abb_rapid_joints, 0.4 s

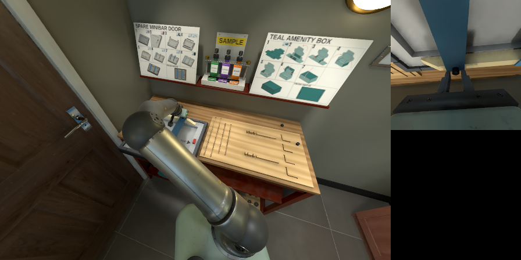R joints -59 52 -51 94 28 24 29, 663 191 97, 54 -21 -81, 37 93 0, 25. Torso joints 468. Base. Camera 10 145 697, 65 -4 -75, -6 -100 0
MoveAbsJ [-59.3,52.3,-51.1,94.4,27.7,23.6,29.0], vmax, fine, tool0;
g_MoveTo 25.2;
Set_torso [468.5];
Set_base [0.0,0.0,0.0];

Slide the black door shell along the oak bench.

MoveAbsJ [-60.0,45.4,-48.2,98.4,25.4,23.4,22.9], vmax, fine, tool0;
g_MoveTo 24.9;
Set_base [0.1,0.0,0.0];
